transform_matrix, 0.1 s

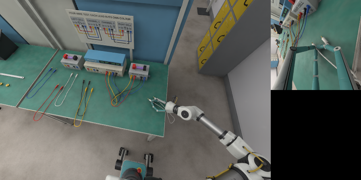R 615 -61 23, 38 72 -58, -27 -52 -81, 6, tips 0 -8 199, 9 4 199, -9 4 199. Base. Camera 232 4 889, 47 10 -88, 20 -98 -1
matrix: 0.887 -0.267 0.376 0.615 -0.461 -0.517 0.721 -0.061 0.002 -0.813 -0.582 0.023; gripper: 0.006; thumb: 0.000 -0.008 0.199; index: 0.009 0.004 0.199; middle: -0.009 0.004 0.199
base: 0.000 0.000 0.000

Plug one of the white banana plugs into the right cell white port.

matrix: 0.862 -0.293 0.413 0.622 -0.507 -0.509 0.696 -0.046 0.006 -0.809 -0.587 0.033; gripper: 0.000; thumb: 0.000 -0.008 0.198; index: 0.007 0.004 0.198; middle: -0.006 0.004 0.198
